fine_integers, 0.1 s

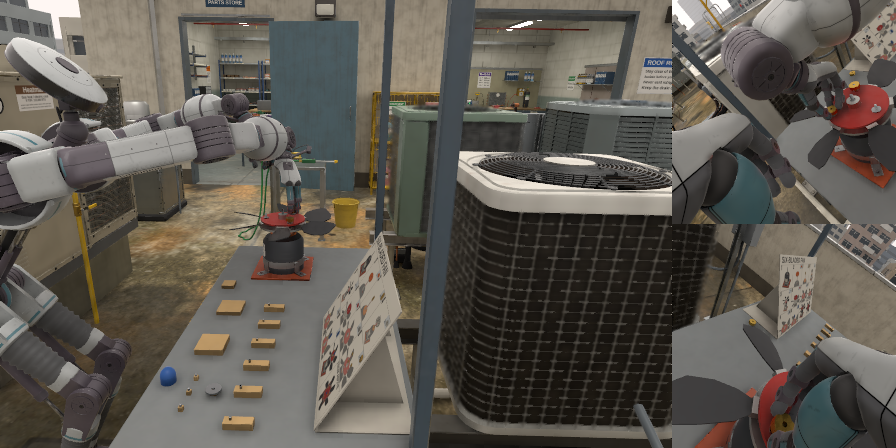R 760 187 216, 1 0 -100, 10 -99 0, 16, tips 22 38 153, 33 74 155, 9 75 154. L 637 413 330, 1 0 -100, -89 46 0, 27, tips 21 -35 153, 34 -81 155, 9 -82 155. Base. Camera 752 -1294 637, 10 94 -31, 99 -10 2
75990,18738,21554,-31331,-1572,-134,1560,2175,3831,15316,3340,7393,15454,864,7470,15395,63743,41332,32953,-16357,26749,-12,2654,2133,-3467,15290,3383,-8120,15461,912,-8204,15480,0,0,0

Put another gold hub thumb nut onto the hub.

75889,18754,21554,-31260,-2527,5,1678,2175,3731,15316,3341,7478,15445,863,7560,15388,63741,41323,32965,-16358,26749,-16,2648,2154,-3496,15305,3335,-8144,15463,909,-8198,15484,-4,-12,0
